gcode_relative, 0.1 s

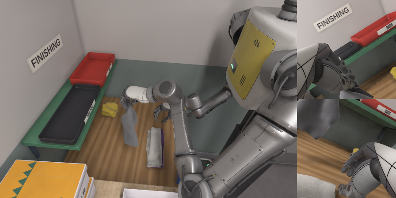R 391 -117 112, 37 16 -91, 92 -15 35, 26, tips 15 30 134, 25 72 135, 7 72 135, -11 72 131. L 553 14 353, 37 -19 -91, -91 13 -40, 0, tips 17 -41 136, 26 -53 135, 7 -54 137, -11 -51 131. Base. Camera 437 574 885, 3 -75 -66, -100 -8 4

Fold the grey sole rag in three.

T1 G91 G1 X0.0 Y0.0 Z0.0 A0.0 B0.0 C0.0 S26.5
